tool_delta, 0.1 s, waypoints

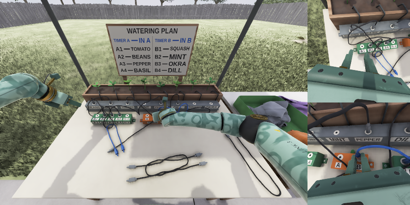R 31 502 435, -18 68 71, 96 -1 26, 14. L -420 380 398, 16 87 47, 94 1 -34, 34. Base. Head 0 43. Camera 573, 0 68 73, 100 0 0

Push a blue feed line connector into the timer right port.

R493500506500500500486 L500500500500500499500 B500500500 E498500
